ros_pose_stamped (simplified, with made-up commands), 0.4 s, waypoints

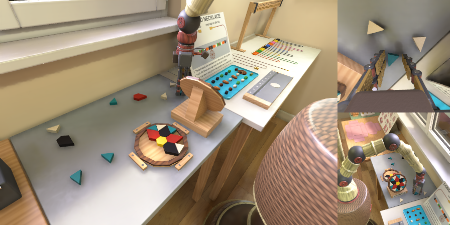R 593 193 788, 0 1 -100, 91 -41 0, 41. Camera 7 527 1202, 69 -33 -64, -39 -92 5
pose: {position: {x: 0.5927, y: 0.1933, z: 0.7882}, orientation: {x: -0.841, y: -0.541, z: -0.003, w: 0.003}}
gripper: {position: 0.0414}

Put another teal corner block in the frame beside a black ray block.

pose: {position: {x: 0.5921, y: 0.1934, z: 0.7879}, orientation: {x: -0.843, y: -0.537, z: -0.003, w: 0.000}}
gripper: {position: 0.0264}
